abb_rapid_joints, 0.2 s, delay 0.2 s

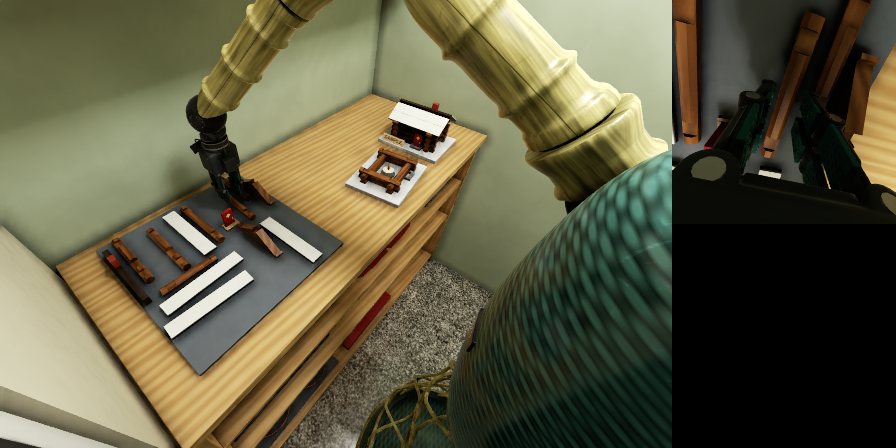R joints 125 4 11 83 -17 -44 27, 863 -173 66, 0 -1 -100, -21 -98 1, 29. Torso joints 655. Base. Camera 285 261 639, 33 -61 -73, -87 -50 3
MoveAbsJ [125.1,4.3,10.8,83.4,-16.9,-43.8,27.3], vmax, fine, tool0;
g_MoveTo 29.5;
Set_torso [655.0];
Set_base [0.0,0.0,0.0];

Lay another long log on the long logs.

MoveAbsJ [124.6,4.3,10.7,83.6,-17.0,-42.7,27.2], vmax, fine, tool0;
Set_base [0.1,0.0,0.0];
